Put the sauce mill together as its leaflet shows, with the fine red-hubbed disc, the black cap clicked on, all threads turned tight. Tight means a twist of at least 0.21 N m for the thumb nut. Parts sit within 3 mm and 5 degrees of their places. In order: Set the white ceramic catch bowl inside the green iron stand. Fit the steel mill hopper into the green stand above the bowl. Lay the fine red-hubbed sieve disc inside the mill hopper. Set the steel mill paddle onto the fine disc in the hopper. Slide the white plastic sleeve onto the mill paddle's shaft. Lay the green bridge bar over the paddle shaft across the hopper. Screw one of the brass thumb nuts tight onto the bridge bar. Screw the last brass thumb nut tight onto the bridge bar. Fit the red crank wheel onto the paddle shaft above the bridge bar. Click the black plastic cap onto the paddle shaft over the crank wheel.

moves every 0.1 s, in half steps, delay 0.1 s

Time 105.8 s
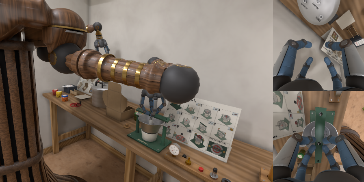C514 R531582462507599508401508487032t500475676i526507676m505526676r477495675e532517353 L417517640513594531437532429070t500545679i545500679m500456679r456500678e311485598

hold
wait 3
R499492498
R498484496
R498480496
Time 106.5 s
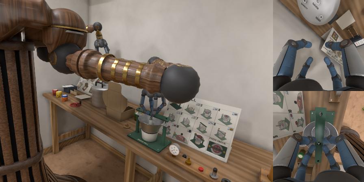C514 R531582462507599508401508487032t500475676i526507676m505526676r477495675e532517353 L417517640513594531437532429070t500545679i545500679m500456679r456500678e311485598

R499482498
R499490498
hold
R499498498
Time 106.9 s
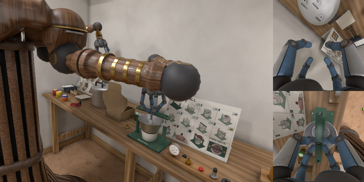C514 R531579462507599508401508487032t500475676i526507676m505526676r477495675e532515353 L417517640513594531437532429070t500545679i545500679m500456679r456500678e311485598

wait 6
R497500499502498499500
R497504499
R499506498500500500500
R499508498
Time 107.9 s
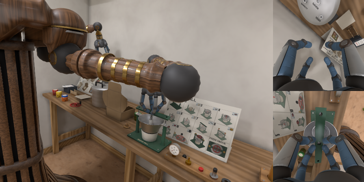C514 R531580462507599508401508486032t500475676i526507676m505526676r477495675e532516352 L417517640513594531437532429070t500545679i545500679m500456679r456500678e311485598

R499510498
R499510498
R499508498
R499508498
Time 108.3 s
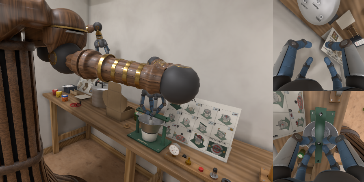C514 R531582462507599508401508487032t500475676i526507676m505526676r477495675e532517353 L417517640513594531437532429070t500545679i545500679m500456679r456500678e311485598

R499510498
R499498498
hold
hold
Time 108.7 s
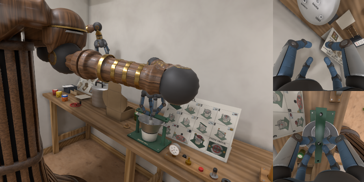C514 R531583463507599508401508487031t500475676i526507676m505526676r477495675e532518353 L417517640513594531437532429070t500545679i545500679m500456679r456500678e311485598

hold
hold
hold
R501490497
R501484497
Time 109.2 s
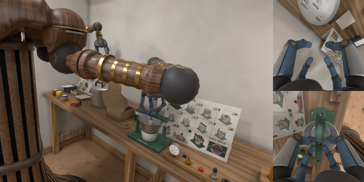C514 R531582462507599508401508487031t500475676i526507676m505526676r477495675e532518353 L417517640513594531437532429070t500545679i545500679m500456679r456500678e311485598

R499482498
R497482497
hold
R499496498
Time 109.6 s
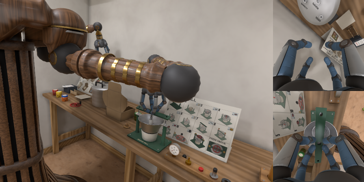C514 R531579462507599508401508487031t500475676i526507676m505526676r477495675e532516353 L417517640513594531437532429070t500545679i545500679m500456679r456500678e311485598

hold
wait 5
R499500498
R499502498
R499506498
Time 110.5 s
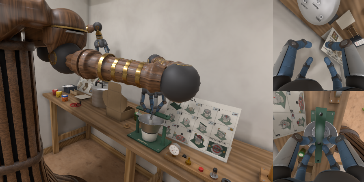C514 R531579462507599508401508487031t500475676i526507676m505526676r477495675e532516353 L417517640513594531437532429070t500545679i545500679m500456679r456500678e311485598

R499508498
R499510498
R498510496
R498510496
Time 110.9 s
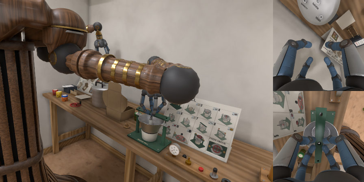C514 R531582463507599508401508487031t500475676i526507676m505526676r477495675e532517353 L417517640513594531437532429070t500545679i545500679m500456679r456500678e311485598

R499508498
R499508498
R499514498
R501516497
